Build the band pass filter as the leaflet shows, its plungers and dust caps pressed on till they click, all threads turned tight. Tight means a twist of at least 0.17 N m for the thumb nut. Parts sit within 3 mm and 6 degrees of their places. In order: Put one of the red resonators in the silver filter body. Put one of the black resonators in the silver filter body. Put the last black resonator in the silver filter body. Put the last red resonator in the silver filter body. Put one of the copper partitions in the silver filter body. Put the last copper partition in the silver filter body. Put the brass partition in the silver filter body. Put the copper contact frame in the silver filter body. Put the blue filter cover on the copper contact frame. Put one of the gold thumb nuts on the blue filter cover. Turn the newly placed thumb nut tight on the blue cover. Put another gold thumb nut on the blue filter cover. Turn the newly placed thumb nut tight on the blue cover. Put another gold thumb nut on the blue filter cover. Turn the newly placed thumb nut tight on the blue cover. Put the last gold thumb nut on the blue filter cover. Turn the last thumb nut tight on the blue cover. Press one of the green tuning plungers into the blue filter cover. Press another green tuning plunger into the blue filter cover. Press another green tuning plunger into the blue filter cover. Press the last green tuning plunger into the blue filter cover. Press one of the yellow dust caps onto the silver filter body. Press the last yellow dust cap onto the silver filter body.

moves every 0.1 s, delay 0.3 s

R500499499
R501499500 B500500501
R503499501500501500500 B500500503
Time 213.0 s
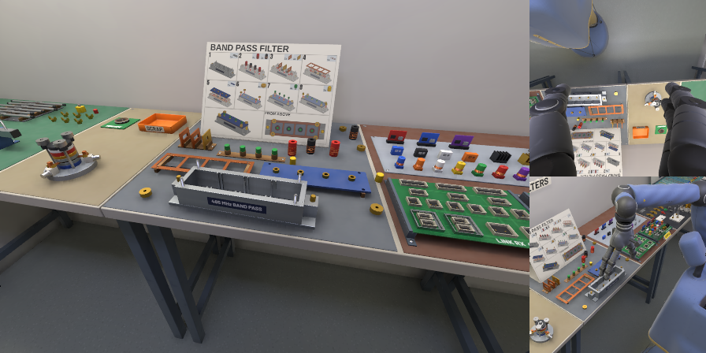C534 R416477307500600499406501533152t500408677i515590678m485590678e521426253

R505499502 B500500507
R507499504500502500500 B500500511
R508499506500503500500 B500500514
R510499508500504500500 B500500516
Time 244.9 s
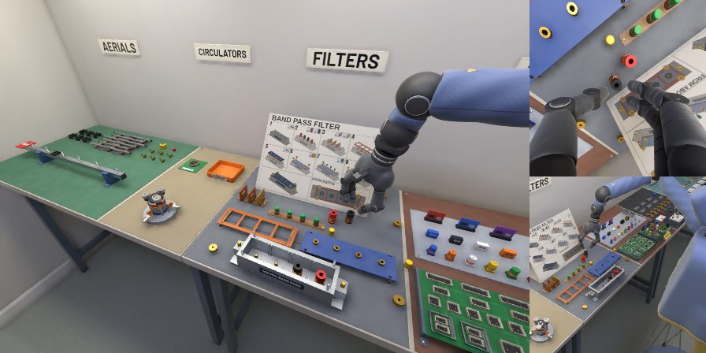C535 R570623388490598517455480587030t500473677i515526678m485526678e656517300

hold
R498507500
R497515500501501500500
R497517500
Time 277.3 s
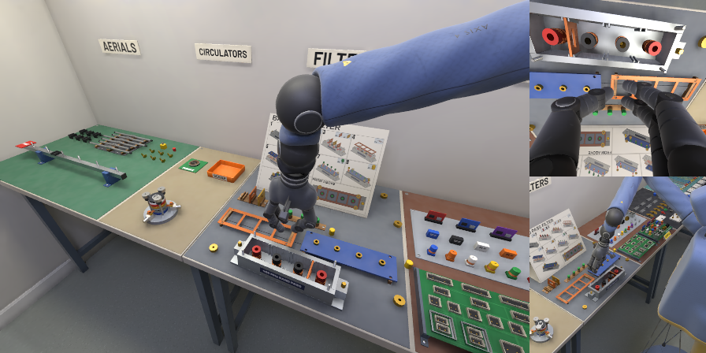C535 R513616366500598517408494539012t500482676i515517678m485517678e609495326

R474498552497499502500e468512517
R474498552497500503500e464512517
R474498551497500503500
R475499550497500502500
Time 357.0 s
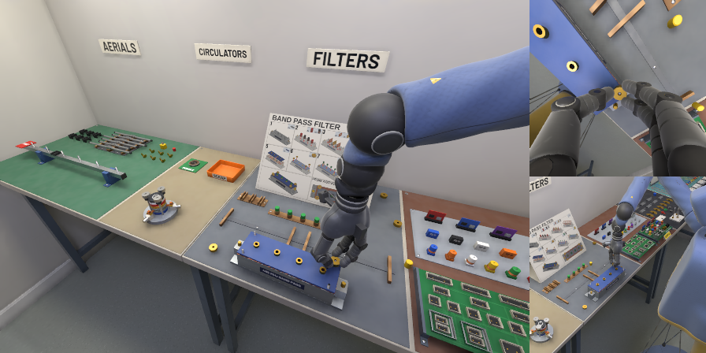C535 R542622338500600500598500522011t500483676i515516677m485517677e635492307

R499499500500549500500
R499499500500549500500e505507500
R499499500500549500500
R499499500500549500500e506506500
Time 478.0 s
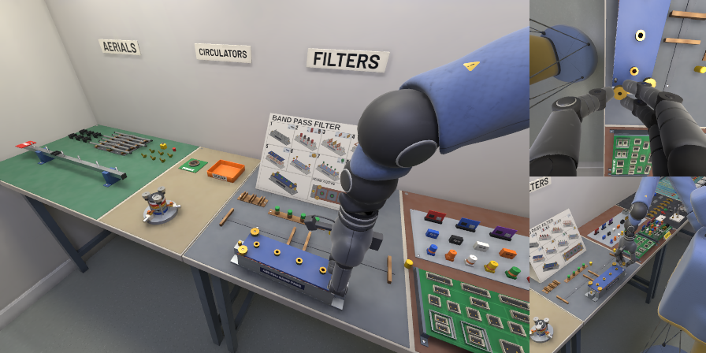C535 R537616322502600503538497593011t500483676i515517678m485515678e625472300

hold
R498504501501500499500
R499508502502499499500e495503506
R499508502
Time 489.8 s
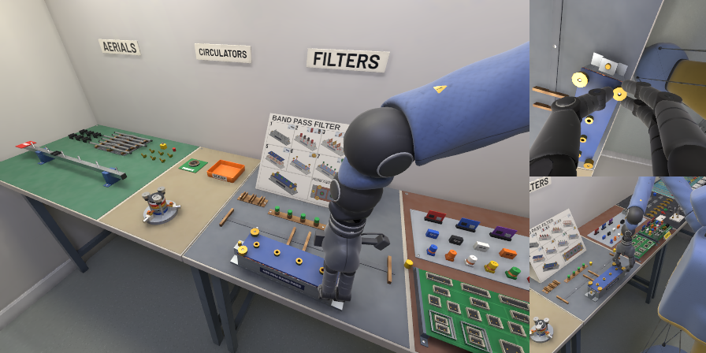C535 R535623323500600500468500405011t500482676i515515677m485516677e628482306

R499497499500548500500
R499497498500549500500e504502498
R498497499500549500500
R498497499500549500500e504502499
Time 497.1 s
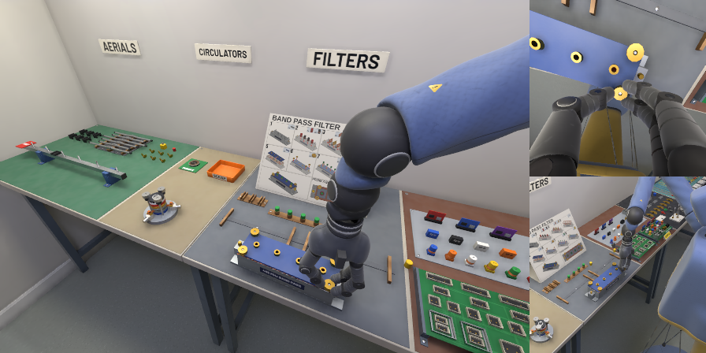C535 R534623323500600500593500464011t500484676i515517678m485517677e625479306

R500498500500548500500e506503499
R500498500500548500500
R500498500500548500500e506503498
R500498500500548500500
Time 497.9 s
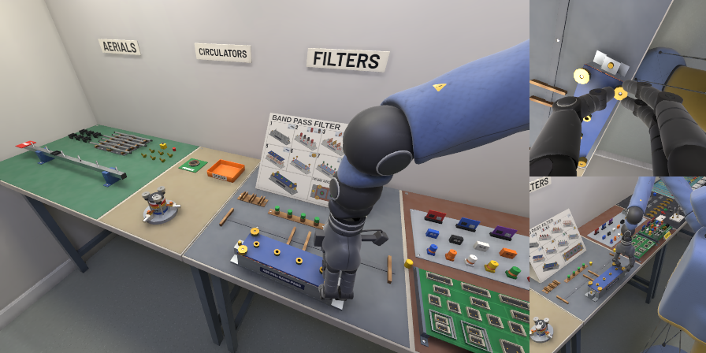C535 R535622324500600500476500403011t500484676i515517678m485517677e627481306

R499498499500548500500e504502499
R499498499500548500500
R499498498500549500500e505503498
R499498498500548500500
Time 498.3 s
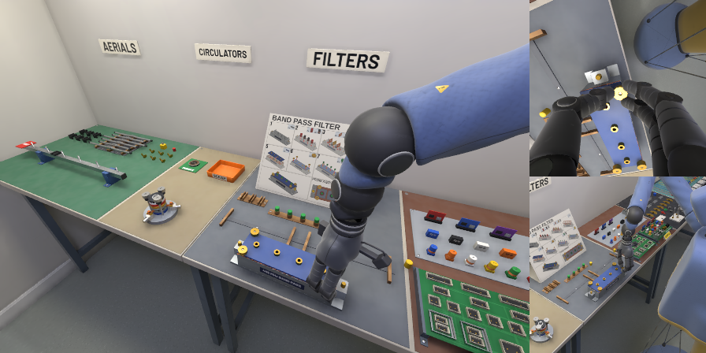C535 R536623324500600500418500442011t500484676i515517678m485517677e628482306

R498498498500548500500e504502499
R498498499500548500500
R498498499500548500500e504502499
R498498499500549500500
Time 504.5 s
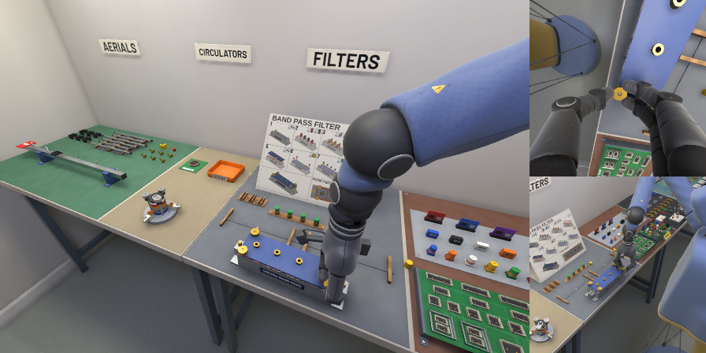C535 R535623322500600500523500597011t500483676i515517678m485517678e625478305

R497498501500549500500t500512495i500491497m500491497
R498497501500549500500t500514494i500489496m500489496
R498497501500549500500e504503499
R498498501500548500500
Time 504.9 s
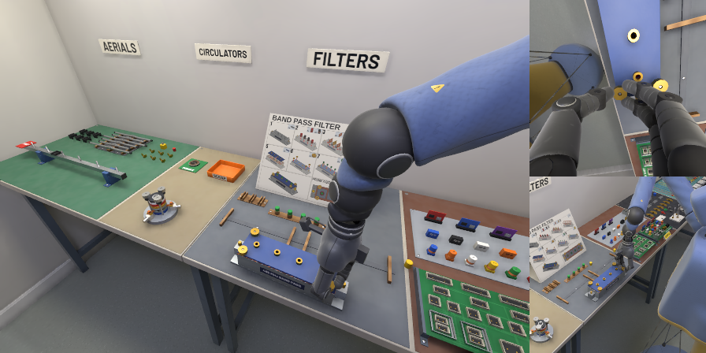C535 R534623322500600499577500564011t500483676i515516678m485517678e624478305

R498497501500549500500e503502499
R498497501500550500500
R499498501500549500500e504503500
R499498501500548500500
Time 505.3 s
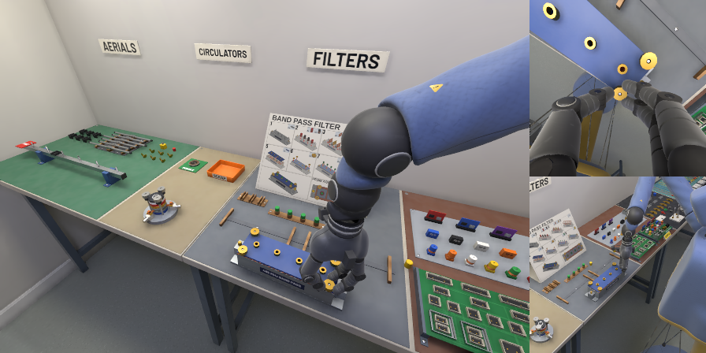C535 R534623323500600499600500496011t500483676i515516678m485517678e625479306

R499497501500548500500e505504499
R499497501500549500500
R499497500500549500500e505503498
R499498500500549500500
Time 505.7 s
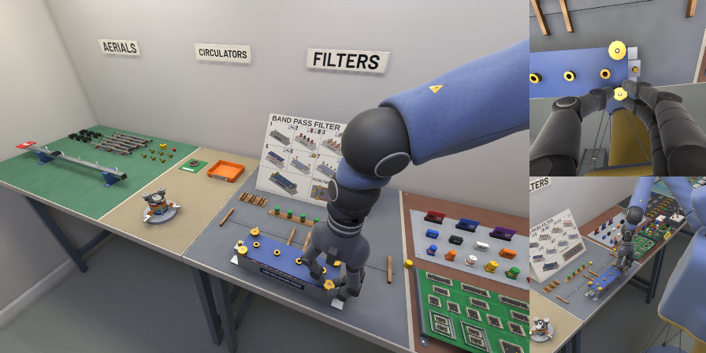C535 R534623324500600500572500431011t500483676i515516678m485517678e626480306

R500497500500549500500e505503498
R500497500500549500500
R499498500500549500500e505502498
R499497500500548500500
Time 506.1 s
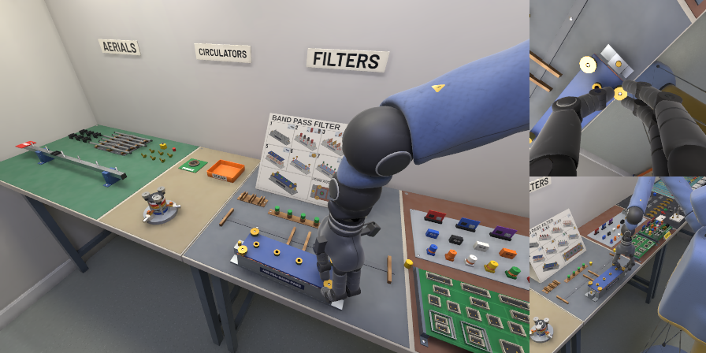C535 R535623324500600500509500400011t500483676i515516678m485517678e627481306

R499497499500548500500e505502498
R499498499500549500500
R499497499500540500500t500508497i500493498m500494498e505502499
R499497500500521500500t500501500i500499500m500499500
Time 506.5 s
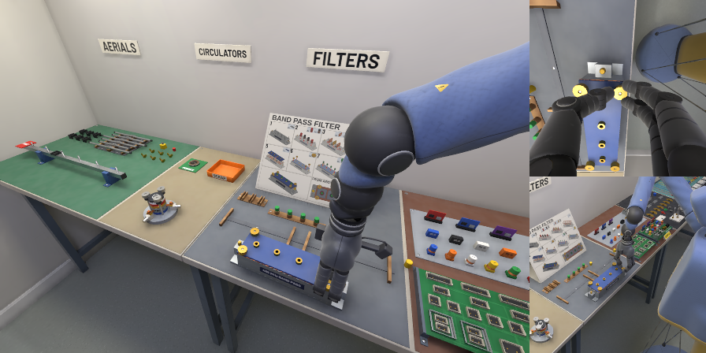C535 R536623324500600500440500420011t500483676i515516678m485517678e628482306

Rt500499500i500501500m500501500
R498498500t500497500i500502500m500502500
Rt500497499i500503499m500503499
hold
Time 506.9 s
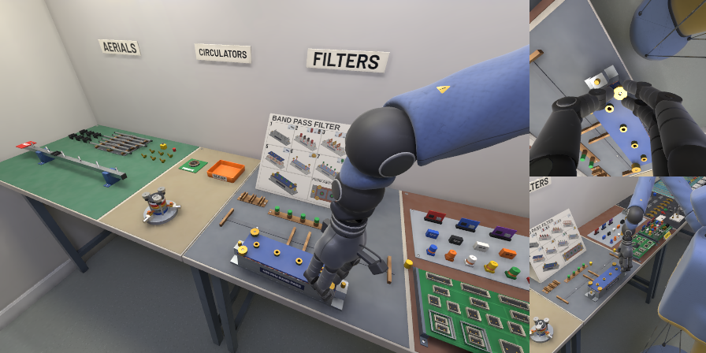C535 R536623324500600500415500447014t500482677i515519679m485518678e629483306

Rt500499500m500501500
hold
hold
hold
R498496499500480500500
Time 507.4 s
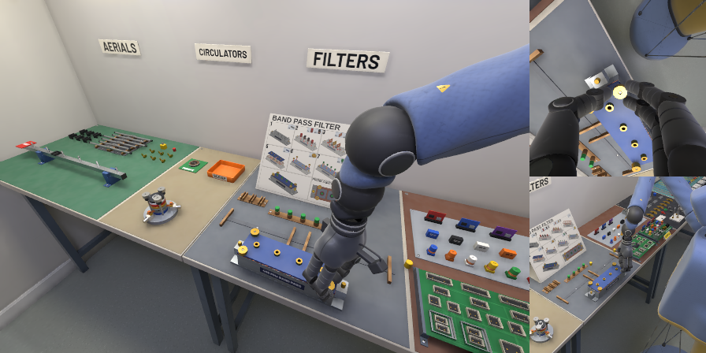C535 R536622324500600500416500446019t500479676i515521678m485520678e629483306

R497494498500459500500e501496495
R497494498500451500500t500499500e499494495
R497495498500451500500m500501500e499496497
R497497498501451500500e501499498
R497499499501451500500
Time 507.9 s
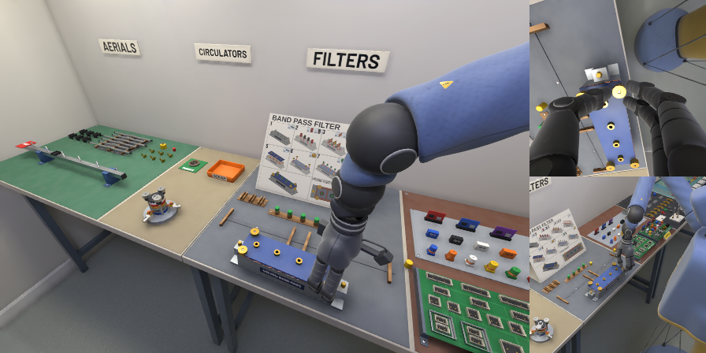C535 R535621323500600500450500414019t500479676i515521678m485520678e628481305

R497499499500451499500e499500501
R498499499500451499500
R497499499500451500500e500498499
R498499499500450500500
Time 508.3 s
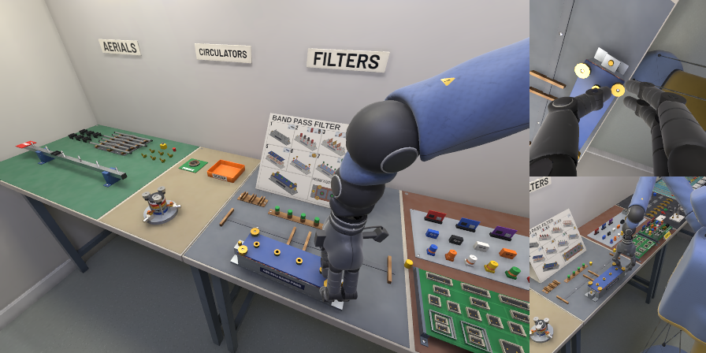C535 R535620323500600500521500402020t500478676i515521678m485521678e627480305

R498499498501450500500e500498498
R498499498501451500500
R498499498500451500500e500499498
R499499498500451500500t500499500
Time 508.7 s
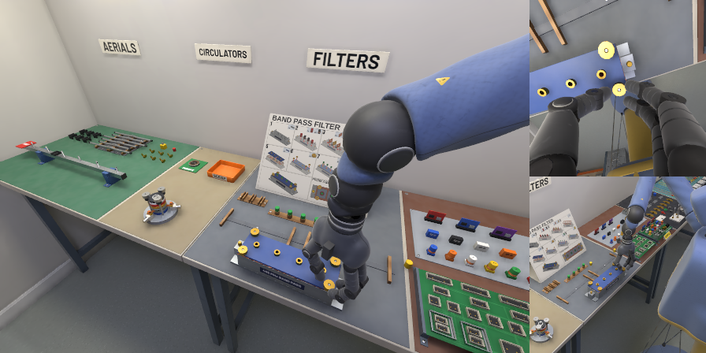C535 R534620323500600500581500441020t500478676i515521678m485521678e626478305

R499499498500451500500e501499499
R499498498500451500500
R499498499501450499500e500498499
R499500499501451500500
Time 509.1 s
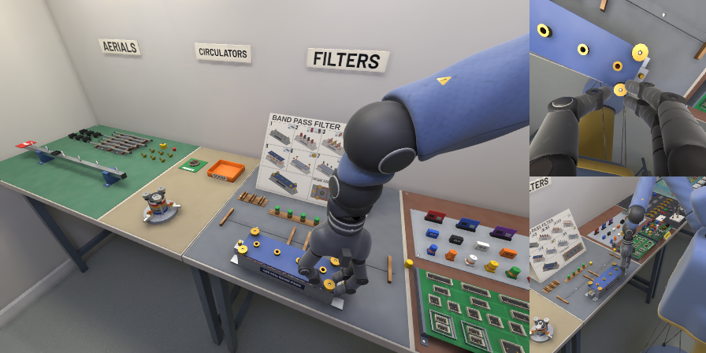C535 R534620322500600499599500510021t500478676i515521678m485521678e625477304

R499501499500452500500e501500499
R500502498500453500500
R500502499500452499500e500501501
R500504499500454499500
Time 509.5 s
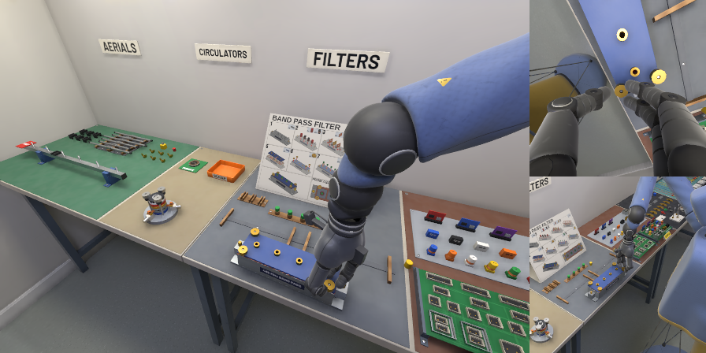C535 R534621322500600500567500574021t500477676i515521678m485521678e625477304

R499502499500469500500e501502500
hold
R498499499500498500500
Rm500499500
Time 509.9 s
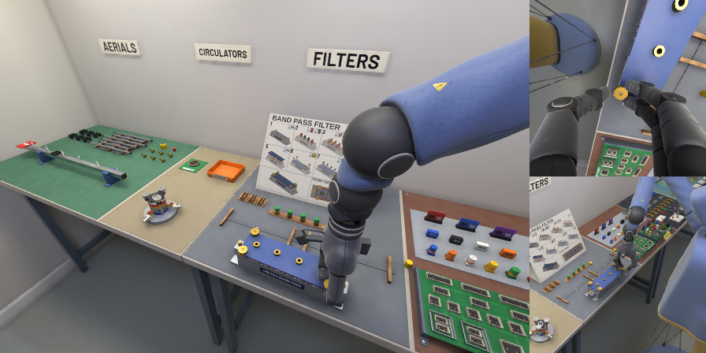C535 R535622321500600500512500599021t500477676i515521678m485522678e624477305

hold
R500500500502500500500
R501501501504500500500t500502500i500498500
R501501500504500500500t500504500i500496500m500501500
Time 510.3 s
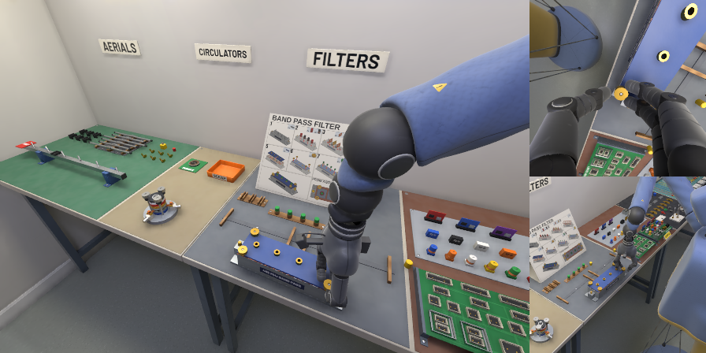C535 R535622322500600500510500600022t500477676i515521678m485522678e624477305

Rt500504500i500496500m500501500
Rt500504500i500499500
Rt500501500i500499500m500498500
Rt500508497i500493498m500492498
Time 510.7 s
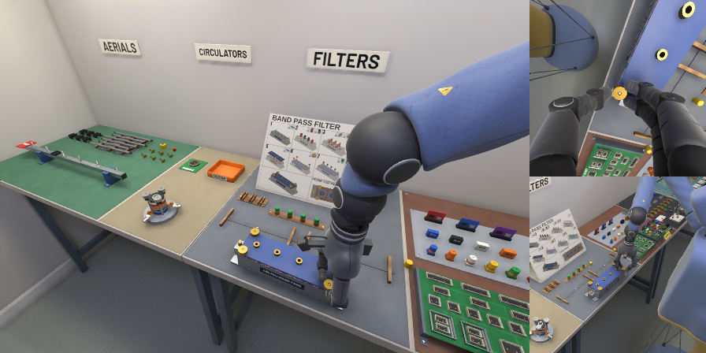C535 R535623322500600504510496599018t500480676i515519678m485522678e625477304

R499499500t500515493i500487495m500487495
Rt500518492i500485494m500486495
Rt500518492i500484494
Rt500521490i500483493m500489496
Rt500523489i500481492m500487495
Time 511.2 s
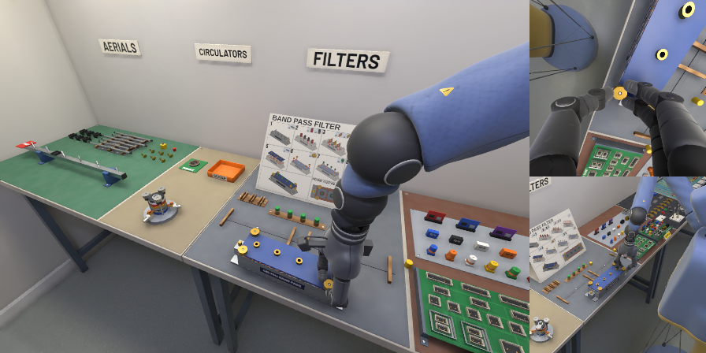C535 R535623322500600504510496599011t500483676i515517677m485515676e625477304

Rt500523488
Rt500524488i500480491m500486494
R499498500500501499500
R498498500500516499500
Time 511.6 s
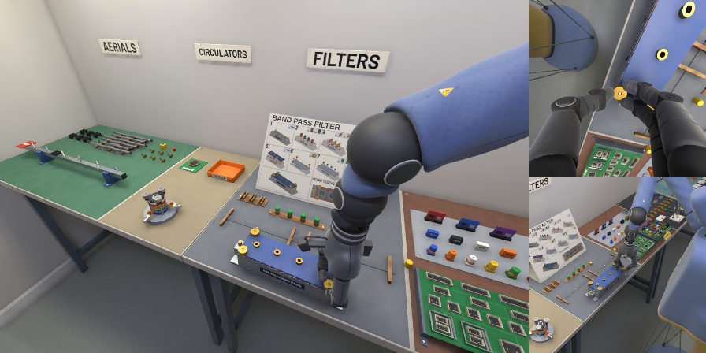C535 R535623322500600504510496599010t500483675i515517677m485515676e625477304

R498498500500534500500e497499502
R498498500500537500500
R498498500500522500500
R499498500
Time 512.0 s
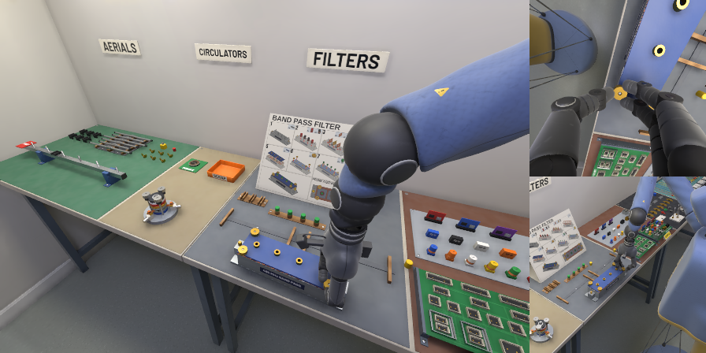C535 R535623322502600504540496592010t500483675i515517677m485515676e623477305

Rt500521490i500482493m500488495
Rt500524488i500480492m500486494
R499498499500507499500
R499498499500525500500e498500500
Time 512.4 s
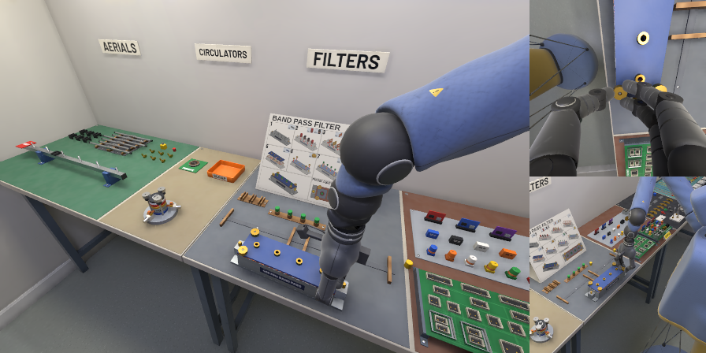C535 R535623322502600503551496586010t500483675i515516677m485515676e623477306

R499499500500539500500
R499498499500531500500
R500498499
R500499499500503499500
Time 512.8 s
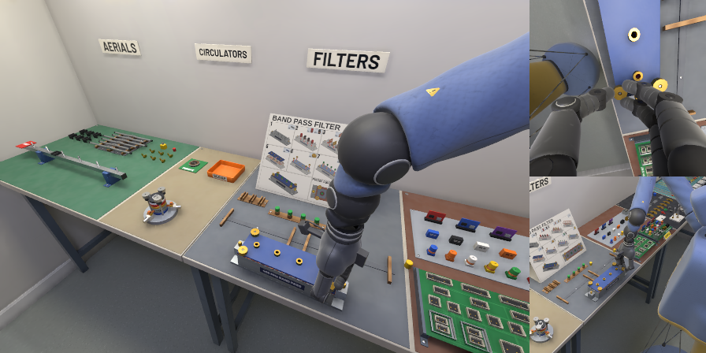C535 R535623322503600502579496561009t500483675i515516677m485515676e622476306

hold
hold
R500498498500517500500e503501498
R500498498500531500500
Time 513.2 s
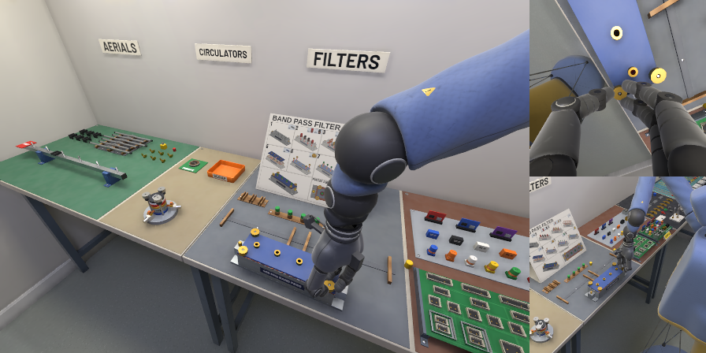C535 R535623322504600502582495557009t500483675i515516677m485515676e621477307

R500499498500524500500
R500499498500510500500
hold
hold
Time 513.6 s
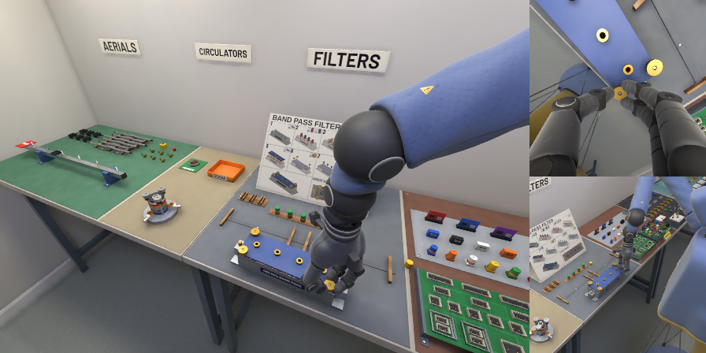C535 R535623322504600501595496532009t500483675i515515677m485515676e621477307

Rt500518492i500486494m500489496
Rt500506498i500495499m500496499
Rt500499500i500501500m500501500
Rt500498500i500502500m500502500
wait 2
R499499498
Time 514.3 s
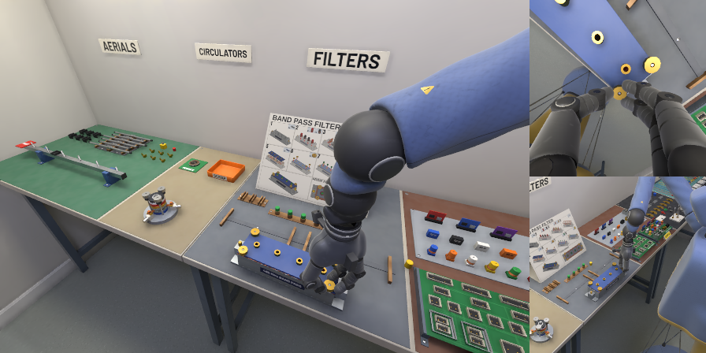C535 R535623322504600501595496530013t500481676i515517678m485517677e621477307

Rt500501499
Ri500499499m500499500
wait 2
R498496498500479500500t500502499i500498499e501496496
R498493498500459500500e502493493
R497493498500451499500i500497499e504496494
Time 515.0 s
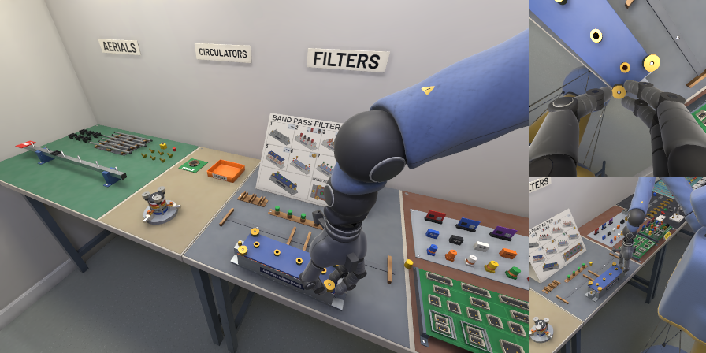C535 R535623322504600501596496529016t500480675i515519677m485517677e621477307

R498497498500452499500t500501500i500497499e506501496
R499501499500453500500t500500501
R500503499500453500500t500499501i500497500e510506499
R499504499500463500500i500499501m500501500
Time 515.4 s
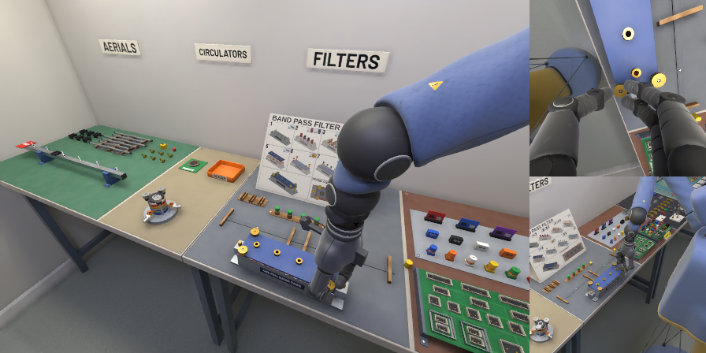C535 R535621322503600503558495582014t500481675i515519677m485517677e621474305

R498502499500482500500m500501500
R498501499500495500500i500499500
hold
Ri500498499m500502501
